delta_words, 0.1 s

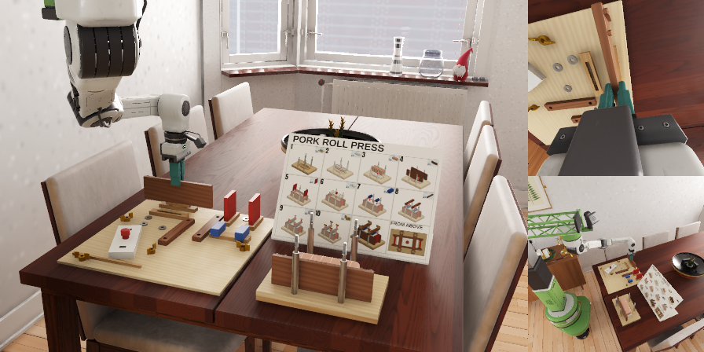R -249 593 1618, 0 100 0, 33 0 94, 11. Base. Camera 694, 1 33 94, 100 -2 0

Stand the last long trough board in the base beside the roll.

R right 8 up 31 near 12 cw 5 close 11
